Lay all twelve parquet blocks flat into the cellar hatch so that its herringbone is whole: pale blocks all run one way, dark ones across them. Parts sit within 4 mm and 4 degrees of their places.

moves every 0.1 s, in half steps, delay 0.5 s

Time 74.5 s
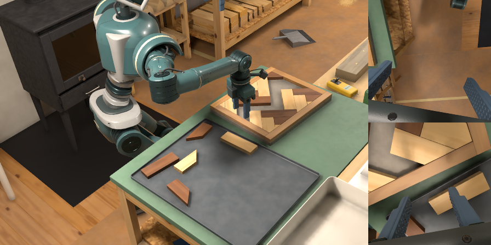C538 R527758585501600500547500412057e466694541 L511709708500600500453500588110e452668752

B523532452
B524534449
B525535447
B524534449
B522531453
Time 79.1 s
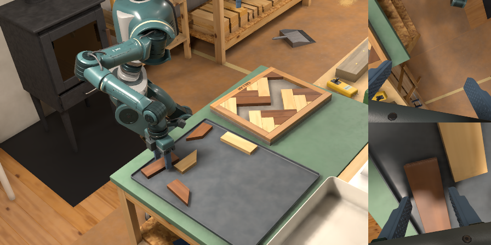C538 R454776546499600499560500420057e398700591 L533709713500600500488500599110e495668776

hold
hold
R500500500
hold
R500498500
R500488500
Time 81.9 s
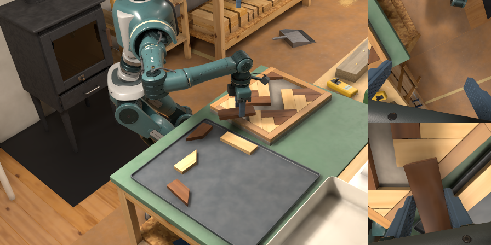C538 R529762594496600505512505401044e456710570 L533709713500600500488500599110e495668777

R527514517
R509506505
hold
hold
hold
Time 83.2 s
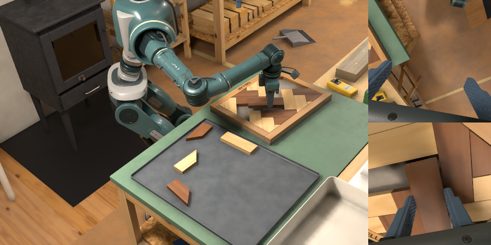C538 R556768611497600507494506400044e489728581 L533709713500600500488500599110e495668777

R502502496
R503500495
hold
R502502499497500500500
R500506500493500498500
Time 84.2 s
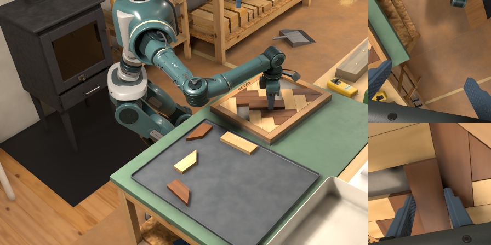C538 R557770610497600506493506400044e489728581 L533709713500600500488500599110e495668777

hold
R502504499
R500500500500500500500
hold
hold
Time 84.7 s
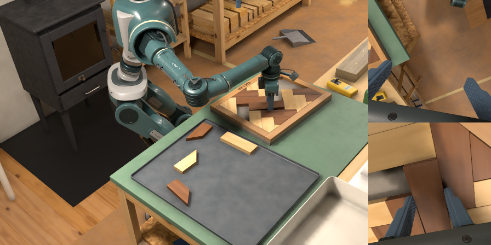C538 R556773611500600500494499400044e489729581 L533709713500600500488500599110e495668777

hold
R502500499500500500513
hold
hold
hold
hold
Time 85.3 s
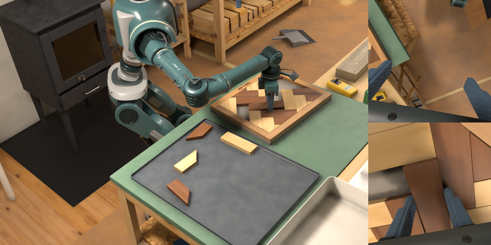C538 R556773611500600499494499400044e489729581 L533709713500600500488500599110e495668777

hold
R500496500
R497492497
R487482487500504500500
R473476470498508501500
R452474444500514500500
R432478424500518500500
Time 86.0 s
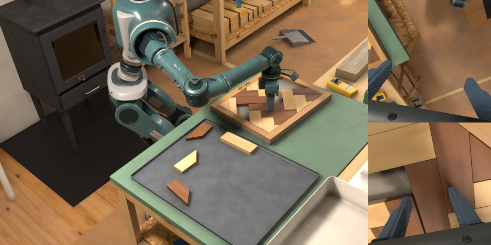C538 R557772610500600499494499400057e489729581 L533709713500600500488500599110e495668777

R417484405500524500500
R409492399500526500500
R407496395500526500500
R407500395500526500500
R407500395500526500500e399430503
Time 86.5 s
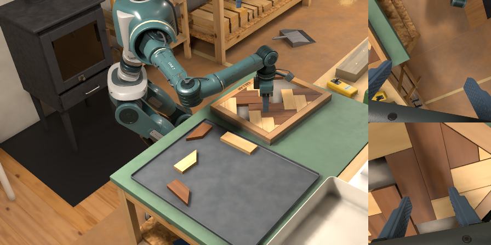C538 R547767600500600499485499401057e478723575 L534709713500600500488500599110e495668777

R407500395500526500500e408442511
R407500395500526500500e419454515
R407500395501526502500e431464517
R410502396500526500500e444474517
R407502393500526500500e453482515
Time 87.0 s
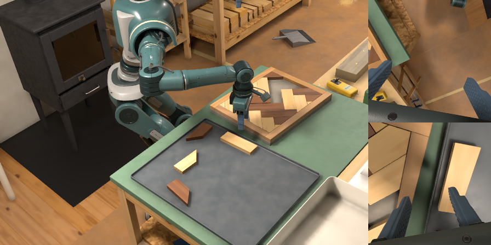C538 R523765573500600499462499407057e449703570 L533709713500600500488500599110e495668777

R408500397500526500500e463490512
R407502395498526501500e471498508
R408508397498526501500
R412512399498524501500
R422516411500522500500
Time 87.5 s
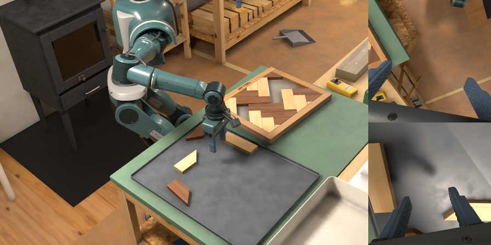C538 R501765548500600499443499418057e433695574 L533709713500600500488500599110e495668777

R438516427500518500500
R460512455498512501500
R481508477
R494506492
hold
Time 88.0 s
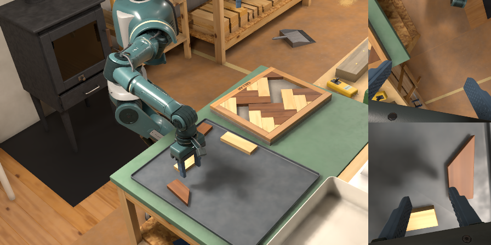C538 R477767521499600499426499433057e427695575 L533709713500600500488500599110e495668777

hold
hold
R502508499
R502516499500502500500
R503526497
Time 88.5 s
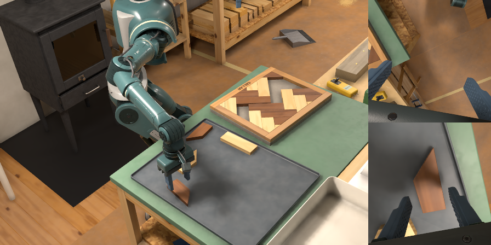C538 R469769513499600499421498438057e429698574 L533709713500600500488500599110e495668777

R502528499
R503524500
R501518502
R500510500
R500504500502500499483
hold
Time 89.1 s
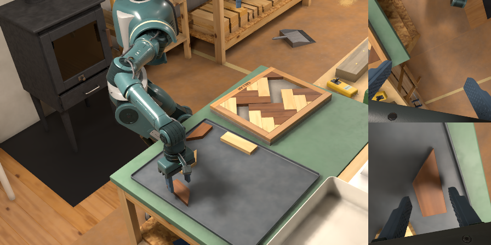C538 R469773513499600499421498439057e430700574 L533709713500600500488500599110e495668776

hold
hold
hold
R500500500500500500494
hold
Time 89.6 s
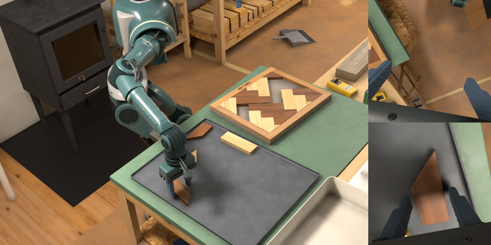C538 R470776513499600500421499439048e431701573 L533709713500600500488500599110e495668776

hold
R500488500
R500476500
R503460503
R509450511500498500500e486484509
R527446533500494500500e482482510
R546454556500488500500
R569470581500484500500
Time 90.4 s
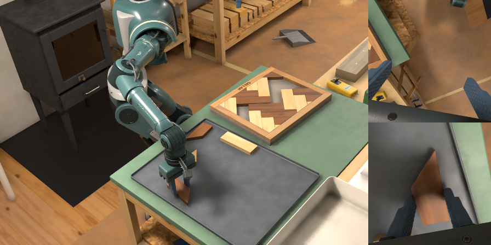C538 R470775513499600500421499439044e430700573 L533709713500600500488500599110e495668776

R584484597500482500500
R592494606500482500500
R591498609502480499500
R593500610503480500500e532508489
R596500610501480502500e541518484
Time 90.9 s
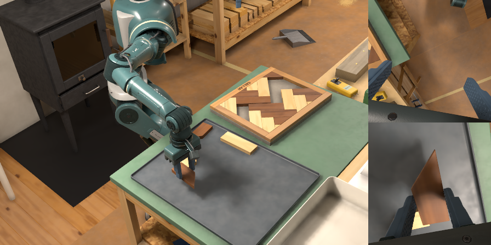C538 R477763521499600499425499434044e427696575 L533709713500600500488500599110e495668776

R597500609500480500500e554526481
R594500609502478499500
R593500610502478499500
R596498610500480500500
R594500609500480500500
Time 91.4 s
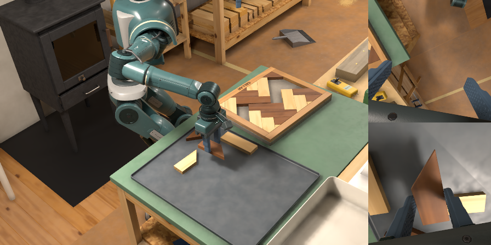C538 R501762549499600499437499422044e431693575 L533709713500600500488500599110e495668776

R596500610502480499500
R594500609500480500500
R593498607500480500500e631592537
R594500609500478500500e630574554
R597500612500478500500e628550568
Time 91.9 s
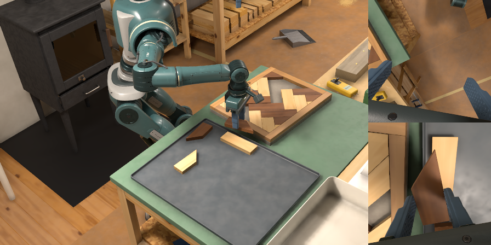C538 R526762578499600499453499412044e449702570 L533709713500600500488500599110e495668776

R594502612502480499500e616522573
R595502613502480499500e607498578
R594510609500480497500e598494585
R592518606499480498500
R582526593500482500500
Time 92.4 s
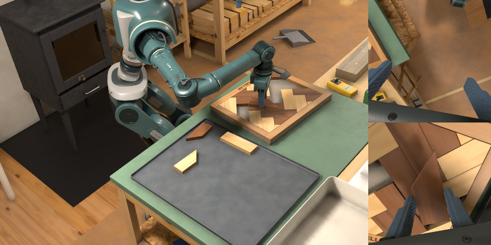C538 R551762606499600499470499405044e481725577 L533709713500600500488500599110e495668776

R566526575502484499500
R542522548
R523518525500496497500
hold
R501506502
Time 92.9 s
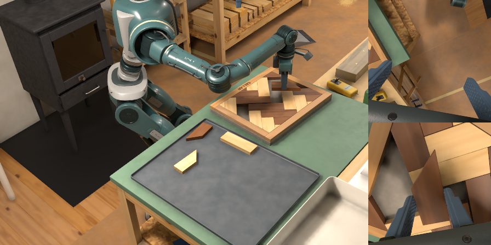C538 R577766636498600499489499401044e513728604 L533709713500600500488500599110e495668777

R500502500
hold
hold
R498502501501498502500
R498506504503498500500
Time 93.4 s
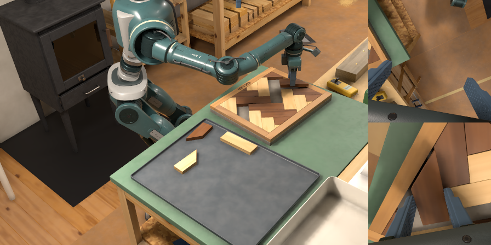C538 R583769643500600499493499400044e517728611 L533709713500600500488500599110e495668777

R498508504
R498508501
R500506500
R500508500
R502510499
R503510497
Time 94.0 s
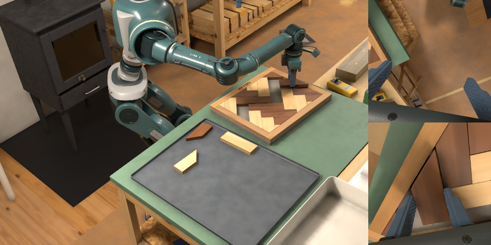C538 R583771644500600501494501400044e517729611 L533709713500600500488500599110e495668777

R505508496
R506506498
hold
hold
hold
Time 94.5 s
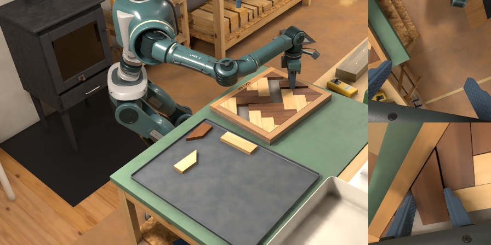C538 R583773643500600501494501400044e517730611 L533709713500600500488500599110e495668777

R500500500500500500513
hold
hold
hold
hold
hold
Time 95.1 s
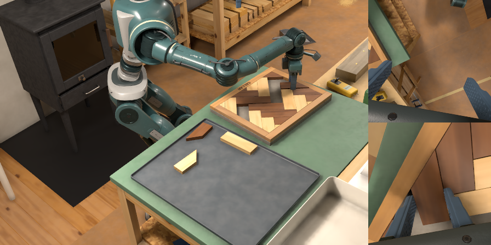C538 R584774643499600501494501400046e517730611 L533709713500600500488500599110e495668777

R499494498
R497486497
R489476486500504500500
R477470469500508500500
R459470443500514500500
R441474422500520500500
R426484403500524500500
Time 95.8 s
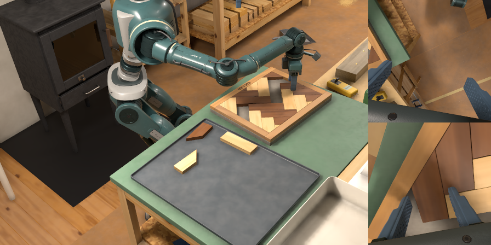C538 R583773643499600501494500400057e517730611 L533709713500600500488500599110e495668777

R420492395501526502500
R417498392501526502500
R417500392501528502500
R417502392498528501500
R420502392498528501500
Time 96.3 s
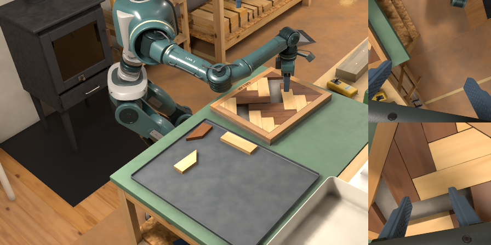C538 R573766630500600500482500402057e510728600 L533709713500600500488500599110e495668777

R420502392501526502500
R417504392501526502500
R417510392500526500500
R420514395498526501500
R431518409498524501500
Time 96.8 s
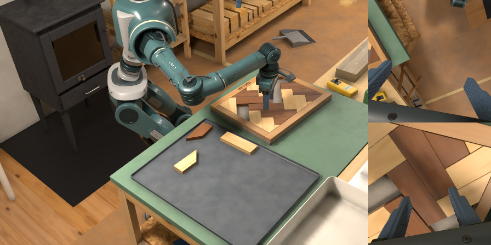C538 R552765601500600500459500409057e485725579 L533709713500600500488500599110e495668777

R445518426500520500500
R465516451500512500500e464484501
R483510476500506500500
R494506492
R497502497
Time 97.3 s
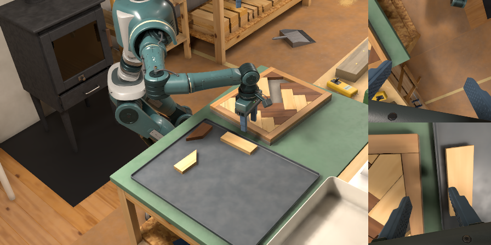C538 R531767574500600500438500421057e458710570 L533709713500600500488500599110e495668777

hold
hold
R501508502498500501500
R503518500
R503526500
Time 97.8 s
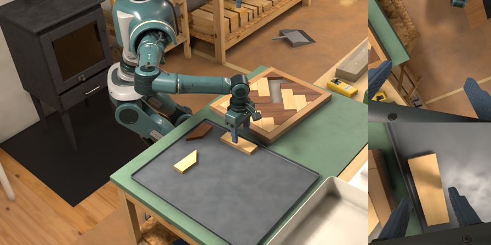C538 R524770565500600500432500427057e450705570 L533709713500600500488500599110e495668776

R502528499
R500524500
R500518500
R500510500
R500504500500500500483
hold
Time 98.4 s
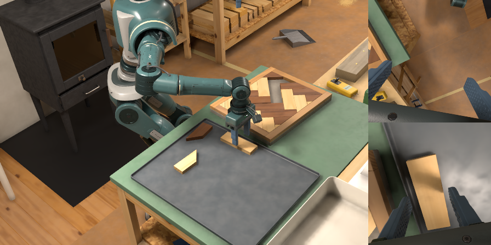C538 R524773565499600499432499427057e451706570 L533709713500600500488500599110e495668776

R500500500
hold
hold
hold
R500488500500500500494
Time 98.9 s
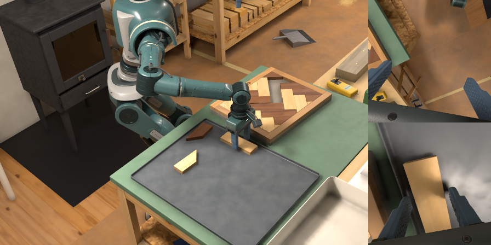C538 R524777565499600499432499427055e451706570 L533709713500600500488500599110e495668776

R500474500
R504458505
R507446512500504500500
R521444535500514500500
R535450559502522499500
R552468586503532497500
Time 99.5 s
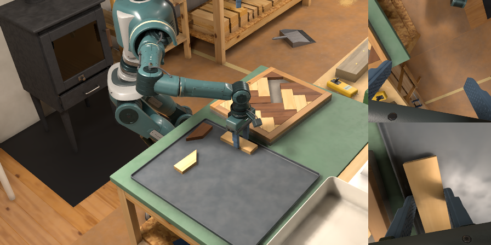C538 R524776565499600499432499426044e451706570 L533709713500600500488500599110e495668776

R565484605505540496500
R572494617503544495500
R573498618503546495500
R572500617503546495500
R572502617503546495500e601548541
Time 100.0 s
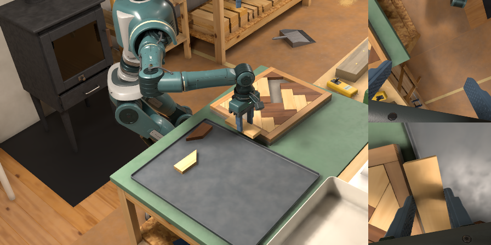C538 R530763574500600500424500435044e453708570 L533709713500600500488500599110e495668776

R571510615501546494500e596538548
R570516611501544494500
R560520596501538494500
R549522579501532494500
R532520552500522497500
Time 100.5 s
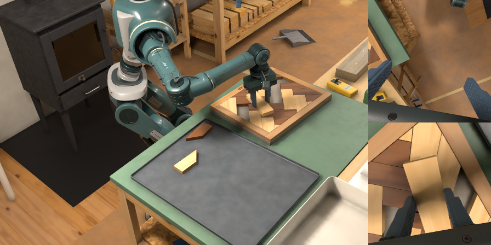C538 R550762607506600502404506474044e480724576 L533709713500600500488500599110e495668776

R516514526500510497500
R506506508502504499500
hold
hold
hold
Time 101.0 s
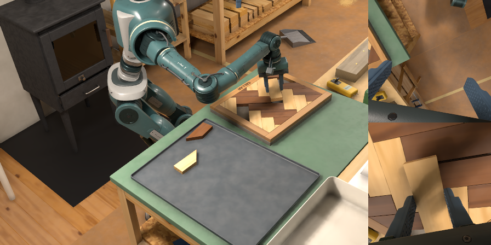C538 R564767629510600499401510503044e497730588 L533709713500600500488500599110e495668776

R499502498
R499506498
R499508498
R499508498
R499508498
R500508500
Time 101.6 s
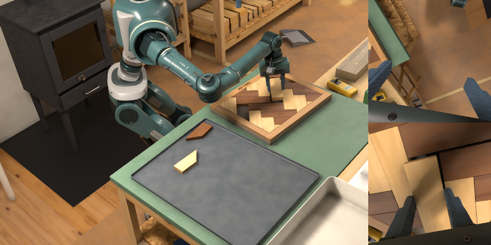C538 R565768631511599499401511506044e500731590 L533709713500600500488500599110e495668776

R498506501
R497502500
R496500498
hold
R499502498500500503500
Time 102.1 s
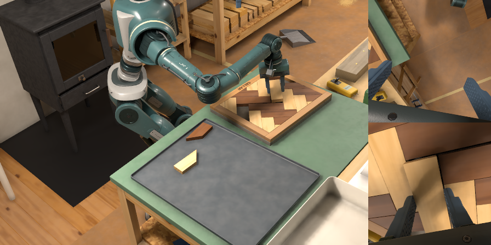C538 R565770630510599499401510506044e499732590 L533709713500600500488500599110e495668777

R500506500501500507500
R501508502500500513500
R503508500501500514500
R503508500500500513500
hold
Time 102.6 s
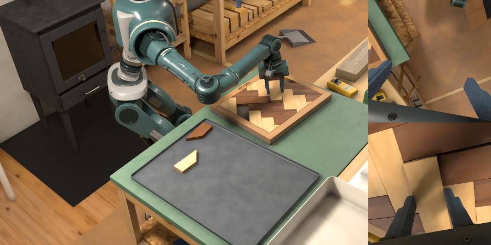C538 R565771630510599499401510507044e499732589 L533709713500600500488500599110e495668777

hold
hold
R502500499500500500513
hold
R500500500
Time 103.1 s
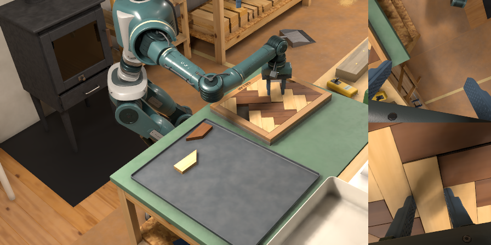C538 R565773630500600500400500507044e502733593 L533709713500600500488500599110e495668776

hold
hold
hold
R500494500
R497486497500498500500
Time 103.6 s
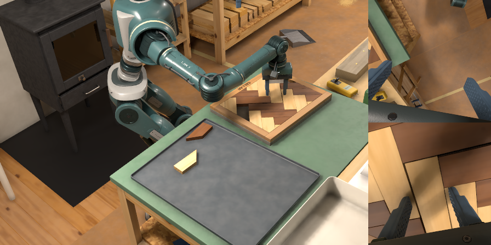C538 R565773630500600500400500507057e502733593 L533709713500600500488500599110e495668776

R487476487500490500500
R474472475500480500500
R451470452500462500500
R430474433500446500500
R414484418500436500500
R408494413501430502500
R404500408501426502500
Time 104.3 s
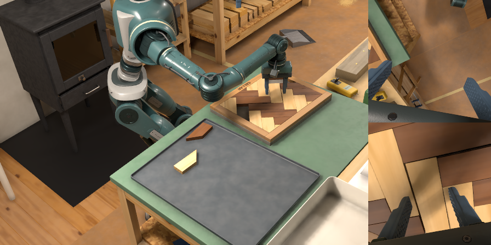C538 R564771629500600500400500504057e502732592 L533709713500600500488500599110e495668776

R404500408501426502500
R403500406500426500500
R404500408500426500500
R404500408500426500500e383420503
R403500406500424500500e389436513
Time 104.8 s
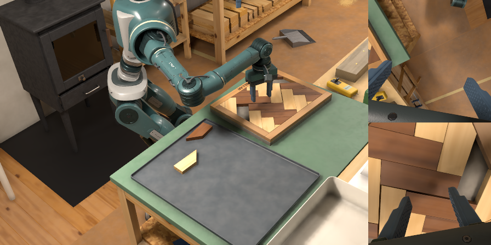C538 R546765612500600500410500457057e481724577 L533709713500600500488500599110e495668776

R406500407500424500500
R407502408500426500500
R405502409498426501500
R404502408498424501500
R405508409500424500500e429496527
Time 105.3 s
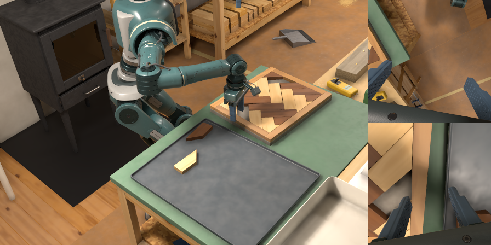C538 R518765585500600500462500408057e442701571 L533709713500600500488500599110e495668777

R408512410500428500500e441508523
R420516421498436501500
R437516438498448501500
R459512459498464501500
R479508478500482500500
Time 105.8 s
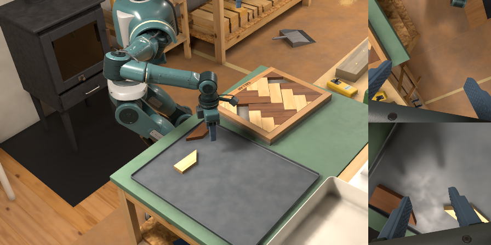C538 R496765564499600500521500402057e424693577 L533709713500600500488500599110e495668777

R494504492500492500500
hold
R500500500
hold
R500502500
